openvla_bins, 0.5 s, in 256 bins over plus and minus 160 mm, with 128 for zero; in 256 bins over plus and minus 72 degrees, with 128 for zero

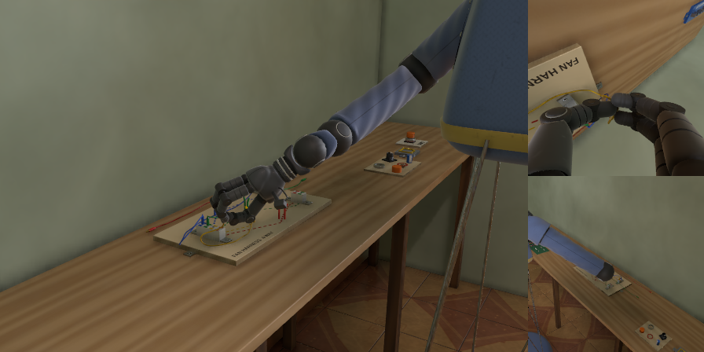R -105 97 1310, -80 58 12, -47 -49 -74, 0, tips 0 -11 158, 15 3 158, -15 8 160. Base. Camera 604, 0 -95 -31

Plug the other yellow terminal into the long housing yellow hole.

126 109 145 54 168 155 0 128 128 128 128 128 128 128 128 128 128 128 128
